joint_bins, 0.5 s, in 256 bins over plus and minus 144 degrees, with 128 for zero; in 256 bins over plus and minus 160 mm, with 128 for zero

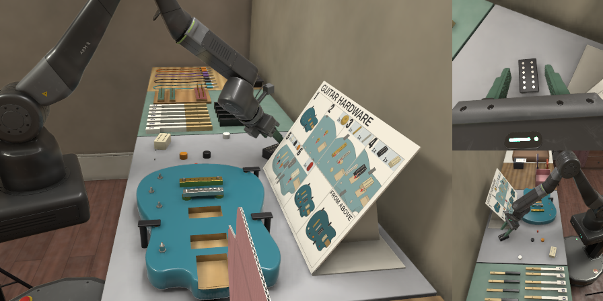R joints 10 50 77 61 19 103, 723 -85 870, 70 17 -70, 23 -97 0, 56. Torso joints 435. Camera 149 -920 1303, 40 81 -43, 90 -44 2

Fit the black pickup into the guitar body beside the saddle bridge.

128 132 126 133 127 123 37 128
